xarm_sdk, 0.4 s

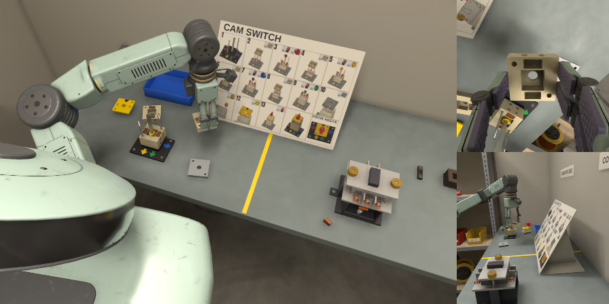R 676 -74 148, 0 -1 -100, -89 -46 0, 58. Base. Camera 24 -224 885, 59 7 -80, 16 -99 2
arm.set_servo_cartesian([675.6, -74.3, 147.8, 179.9, -0.3, -62.9])
arm.set_gripper_position(407)
base.move(0.0, 0.0, 0.0)

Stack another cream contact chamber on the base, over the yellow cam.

arm.set_servo_cartesian([668.0, 28.2, 186.4, 180.2, 0.0, -91.0])
arm.set_gripper_position(379)
